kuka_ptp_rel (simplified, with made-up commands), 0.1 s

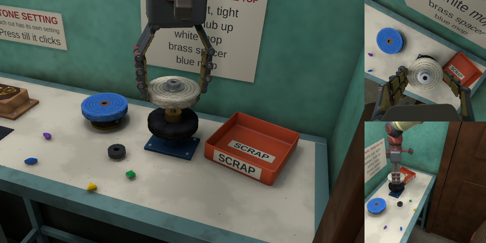R joints -5 34 21 70 1 54 -42, 729 61 137, 1 1 -100, 73 -69 0, 97. Torso joints 263. Camera 292 -268 424, 68 48 -55, 59 -81 3

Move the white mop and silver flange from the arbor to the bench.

PTP_REL {A1 0.28, A2 -0.74, A3 -0.16, A4 0.38, A5 0.00, A6 0.52, A7 -0.27}
GRIP(91.4)
